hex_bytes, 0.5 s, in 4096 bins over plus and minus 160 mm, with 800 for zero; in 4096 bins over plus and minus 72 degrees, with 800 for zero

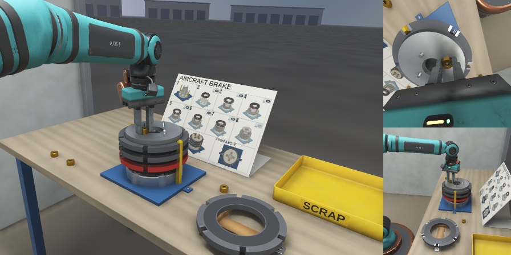R -126 306 798, 0 100 0, -79 0 -61, 23. Camera 482, 1 35 94, 100 -4 0

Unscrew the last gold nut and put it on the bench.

7FF8017FD80480318AFF8
